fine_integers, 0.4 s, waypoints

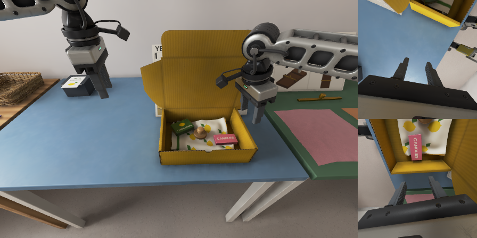R 473 -202 148, 4 -24 -97, 97 26 -3, 57. L 468 231 224, 1 -1 -100, -98 -21 -1, 44. Base. Head 3 43. Camera 123 4 437, 73 4 -68, 5 -100 0
47259,-20210,14766,17995,23464,-2470,5740,46763,23150,22412,-24426,19691,-209,4425,0,0,0,502,7502

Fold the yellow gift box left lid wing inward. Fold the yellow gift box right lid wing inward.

47044,-25927,22131,18330,25332,1044,5740,54120,17222,27507,-23958,21309,-1263,4424,-3,10,4,484,7499
